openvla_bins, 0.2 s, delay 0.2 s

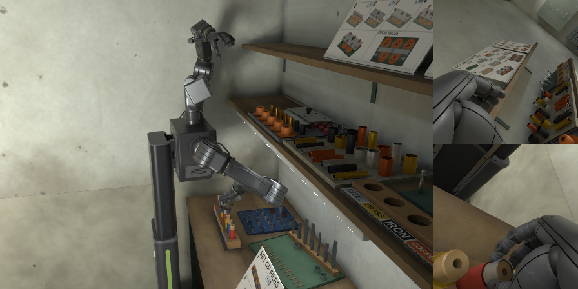R 45 333 1850, 5 89 45, -95 -10 30, 16, tips 13 23 103, 24 50 104, 3 53 105, -9 35 48, -18 35 44. L 30 -379 1491, 43 89 -16, -36 34 87, 81, tips 13 10 103, 18 -89 104, 3 -90 105, -11 -90 102, -24 -88 86. Base. Camera 1816, -2 -95 -32

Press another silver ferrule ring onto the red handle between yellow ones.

128 132 129 128 128 128 4 128 128 128 128 128 128 128 128 129 128 128 128 128 128 128 128 128 128 128 128 128 255 128 128 128 128 128 128 128 128 128 128 128 128 128 128 128 128 128 128
